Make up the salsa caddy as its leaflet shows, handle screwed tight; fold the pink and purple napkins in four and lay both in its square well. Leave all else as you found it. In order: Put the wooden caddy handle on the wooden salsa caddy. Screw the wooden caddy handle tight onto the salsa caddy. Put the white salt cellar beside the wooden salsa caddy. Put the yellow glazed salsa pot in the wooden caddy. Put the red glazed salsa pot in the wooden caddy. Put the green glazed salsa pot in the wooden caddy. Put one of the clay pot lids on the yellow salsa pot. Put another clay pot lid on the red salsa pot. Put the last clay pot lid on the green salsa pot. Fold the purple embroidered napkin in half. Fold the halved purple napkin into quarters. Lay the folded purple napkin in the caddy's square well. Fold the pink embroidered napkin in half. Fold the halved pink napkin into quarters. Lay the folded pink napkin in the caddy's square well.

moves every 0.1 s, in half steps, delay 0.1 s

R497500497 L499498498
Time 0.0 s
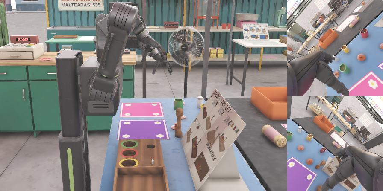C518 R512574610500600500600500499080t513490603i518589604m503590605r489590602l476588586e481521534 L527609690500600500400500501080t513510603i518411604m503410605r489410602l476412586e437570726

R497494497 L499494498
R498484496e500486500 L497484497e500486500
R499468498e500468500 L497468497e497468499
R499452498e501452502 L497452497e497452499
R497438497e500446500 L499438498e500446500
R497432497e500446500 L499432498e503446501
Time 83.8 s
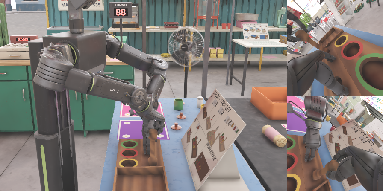C518 R508628522500600500582500557029t515516605i519558605m504558605r492536547l482535543e433555471 L502659553501600497498503600080t513508603i520411604m505410605r491466555l482467550e517593647

R500500500498522501500t504533487i498483494m500486494 Lm499502502
R502500499500516500500t502533487m501485494
R502500499500514500500
R502500499500514500500t502532488i498484495 Lm499502501
R502502499500516500500t502529490i498485496m500486495
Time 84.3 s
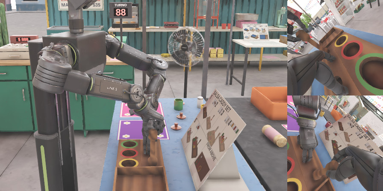C518 R508628523500600500589500545027t516518605i520557605m505559605r492536547l482535543e432557470 L502659554501600497498503600080t513508603i520411604m505410606r491466555l482467550e517593648

R502502499500522500500t502526491i498487496m499488495
R501502497500530500500t502524493i498489497m499489496 Lm500502501
R501500497500536500500t502521494i499491497m500490496
R503500497500538500500t504520495m500490497 Lm500503501
R503500497500532500500
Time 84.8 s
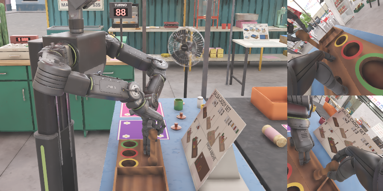C518 R508628523500600500596500529028t512517605i520557605m505560605r492536547l482535543e432559470 L502659554500600498498502600080t513507602i520411604m505410605r491466555l482467550e517593647

R503500497500524500500t506522494m500488496
R503500497499518498500t507525492i497490497m500487495
R502500495499516498500t505529490i497487496m499485494
R501500497500514500500t505532488i497485496m499483494 Lm500504502
R502500495498516501500t505534487i498485495m499483493
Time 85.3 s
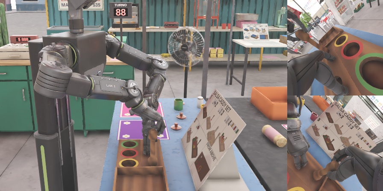C518 R508628523501600500599499514028t513518604i520557605m505559605r492536547l482535543e432561470 L503659554500600498498502600080t513507602i520411604m505409605r491466555l482467550e517593647

R502500495498522501500t506533487
R502502495498528501500t506531489i498486496m499484494
R502502495500528500500t507528490i497488496m499485494
R502500495500524500500t508525492i497490497m499487495e512500503 Lm499505502
R502500495500520500500t509522494i498492498m499489497
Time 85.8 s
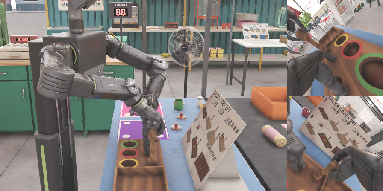C518 R508628523500600500600500499027t510518604i520556605m506560605r492536547l482535543e434562471 L503659554500600498498502600080t513507603i520411604m505409605r491466555l482467550e517593647

R499500498500496500500t509522494
Rt510522494m499489496
Rm499488496 Lm500505503
Lm500505503
R501502497t502520494
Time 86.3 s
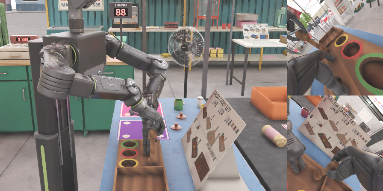C518 R508628523501600500600499500026t517519604i520556605m505560606r492536547l482535543e434562471 L503659554500600498498502600080t513508602i520411604m505410605r491466555l482467550e517593647

Rt500523492i498489496m500485494
Rt497523492
Rt496523492m500485494 Lm499506502
Rt496525492i498489497m500484494
Rt495525491
Rt495524492m500485494
Rt494522492i499491497m500486494
Rt493521493m500486495
Rt492519494i499492498m500487495
Ri499493498m500488495
Rt491518494 Lm499507502
Ri499493498
Rt490519494
Rt491523492i499491497m500486494
Rt491525491i499490497m500485494
Rt490525491
hold
Rt490525491
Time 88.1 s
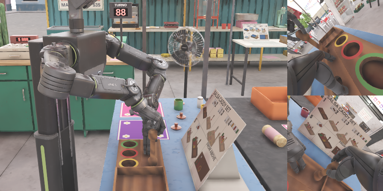C518 R508628524501600500600499499024t517520604i520555605m505559605r492536547l482535543e435562471 L503659554500600498498502600080t513507602i520411604m505410605r491466555l482467550e517593647

Lt498499500
Rt489524491i499492497 Lm499508502
R499500498500500500500
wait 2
Rt489524491i499494499
hold
R500500491t495512497i500498500m500492498
R500502489498498501500t501500500i500500499m500499500 Lm499509502
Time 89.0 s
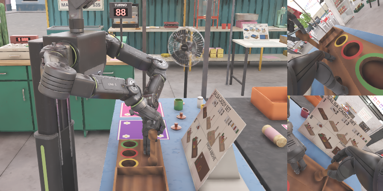C518 R508628524501600501600499498023t514520604i520553604m505560605r492536547l482535543e435562471 L503659554500600498498502600080t513508602i520411604m505410605r491466555l482467550e517593647

Rt500499500i500501500m500501500 L500512504
R500502491t499499500i500502500m500501500 L499496503
Rt498499500i499502500m500502500 L502466504
R498500496t498499499i499502499m500503499 L502430504t500501501
Rt497494500i499509500m500507500r500500501l500499502 L508404518503496501500t501489503i500505501m501503500
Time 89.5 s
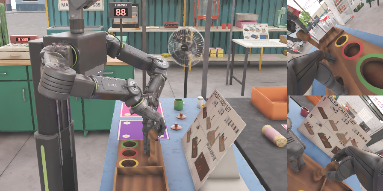C518 R509628523500600500600500499032t517515605i520557605m505562606r492536547l482535543e434562471 L503657554500600499498501600080t512507602i520411604m504417607r491466555l482467550e518592647

Rt496494500i500511501m500505500r500498505l501498503 L521402543502490499500t501489502i500511501m501505499
Rt496495500l501498504 L536424574502482499500t501493501i500513501m501508499
Rt498499500i500503500r500499503l500499502 L552452599502474499500t500497500i500511500m500509499e496458600
R500492504t500501500r500500502l500500502 L562474617500470500500t500497500i500504500m500504500e483464616
R499476503r500500502 L566486626500468500500i500503500m500503500
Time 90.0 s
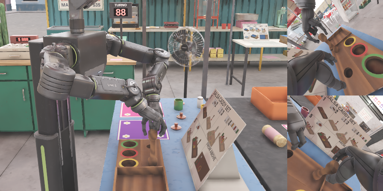C518 R508628522500600500600500499045t512510604i520568605m505568605r492534552l482533547e434562471 L510641565501600500487500599058t513497605i520426606m505427606r491466555l482467550e520582659

R499458503 L567490628500468500500t500497500
R498440501500498500500r500500502l500500501 L567492630503466501500t500499500i500501500
R496432495500492500500l500500501 L567492628503466501500t500493500i499504500m500505499r500500499l500500499
R493430488500480500500l500500501 L567492628502466499500t500501500i500499500m500501500r500501500l500501500
R489434479500468500500r500500501l500500501 L568492627502468499500t500493499i500503499m500503499r500500499
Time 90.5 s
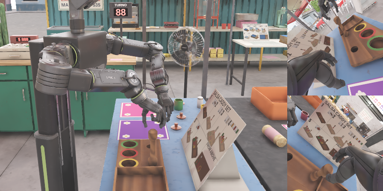C518 R508618522500600500600500502044t513511604i520567605m505568605r492534555l482533549e432558470 L524638591500600500464500593049t513491605i520429606m505431605r491466555l482467549e512576683

R486440473500460500500 L568492627502468499500t500502500i500499500m500497500r500500501l500500501e439466581
R486446469501456502500 L568492627502468499500e440464572
R486448467500454500500l501500501 L566492626502466499500
R486450467500452500500 L566490626502466499500
R486452467500450500500 L566492626502466499500
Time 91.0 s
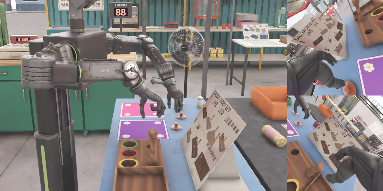C518 R506606516500600500595500530044t513511604i520567605m505568605r492534556l482533550e422554469 L539637617500600501443499582052t513493605i520428606m505428605r491466556l482467550e500569701

R486452467500450500500 L568490625502468499500
R486452467500452500500 L568492627502468499500
R486450467500452500500 L568490627502468499500
R486450467500452500500 L568490625502468499500
R485454470500454500500 L566490626502466499500
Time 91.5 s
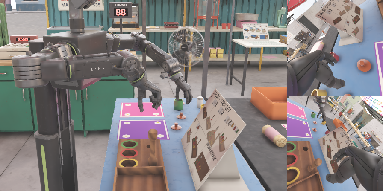C518 R503596509500600500579500561044t513511604i520567605m505568605r492534556l483533550e416553468 L553635644500600502426499567052t513493605i520428606m505428605r491466556l482467550e489566709

R486458473500458500500e510488502 L566490626502466499500
R489470481500468500500e507490501 L566492626501466497500
Re507492501 L568490625501468497500
L568490625501468497500
R497498499 L568490625502468499500
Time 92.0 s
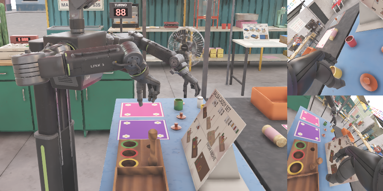C518 R501589505500600500563500578044t513511604i520567605m505568605r492534556l483533550e417552469 L568633669500600502412499548052t513493605i520428606m505428605r491466556l482467550e485564712

L568490625502466499500
L568490625502466499500
L566496622502468499500e535504476
L560506613502470499500
L550522596501474497500
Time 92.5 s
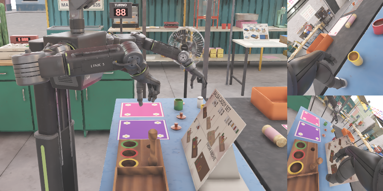C518 R501589505500600500562500578044t513511604i520567605m505568605r492534556l483533550e417552469 L582632695499600501403498526052t513493605i520428606m505428605r491466556l482467550e489565710

L536542567503482497500
L520554541504488498500
L508556518
L503544507502498499500
L498526501
